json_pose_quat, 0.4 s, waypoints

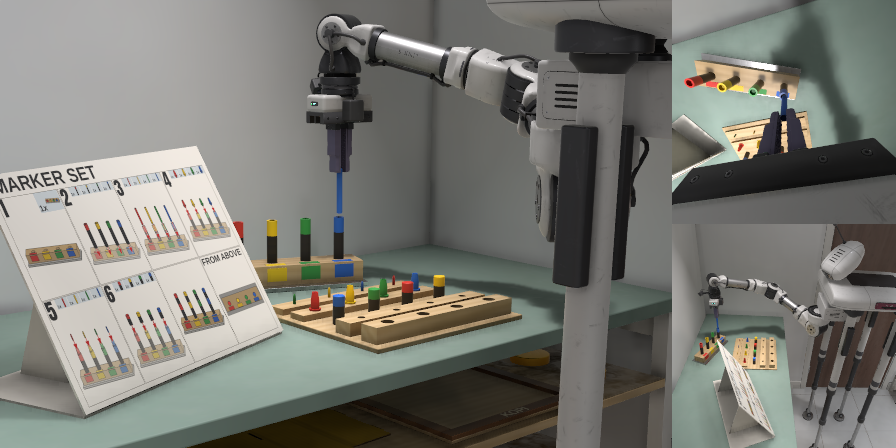R 835 -116 206, -1 1 -100, -1 -100 -1, 9. Base. Camera -597 1136 429, 74 -65 -17, -66 -76 1
{"arm": {"position": [0.835, -0.116, 0.206], "rotation": [0.005, -1.000, 0.003, 0.006], "gripper": 0.009}, "base": [0.000, 0.000, 0.000]}

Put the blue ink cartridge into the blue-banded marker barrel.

{"arm": {"position": [0.835, -0.115, 0.200], "gripper": 0.008}}
